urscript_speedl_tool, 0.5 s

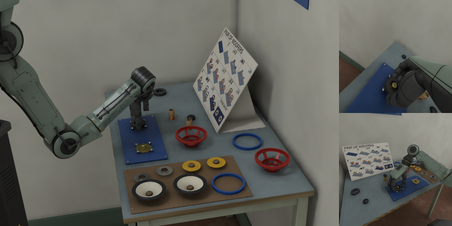R -166 971 1737, 0 100 0, -17 0 98, 52, tips 20 20 149, 31 91 150, 8 91 149, -14 52 67. Base. Camera 999, -2 48 88, 100 5 0

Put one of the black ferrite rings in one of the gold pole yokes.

speedl(in_tool([0.000, 0.000, 0.000, 0.00, 0.00, 0.00]), a=5)
rq_move(112)
set_thumb([0.001, -0.021, 0.001])
set_index([0.000, 0.018, 0.001])
set_middle([0.000, 0.017, 0.001])
set_ring([0.000, -0.004, 0.012])
set_base([0.000, 0.000, 0.000])
